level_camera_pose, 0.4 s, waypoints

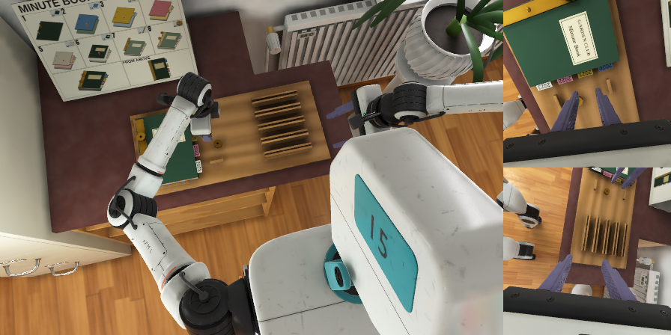R 214 925 351, -34 93 13, -21 -21 95, 65. L -125 1053 398, 0 100 0, -6 0 100, 37. Base. Camera 1913, 0 96 26, 100 0 0
R554731338466593513479479595065 L469763350500600500494500600037 B500500500

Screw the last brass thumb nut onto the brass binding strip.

L476767344500600499495501600037
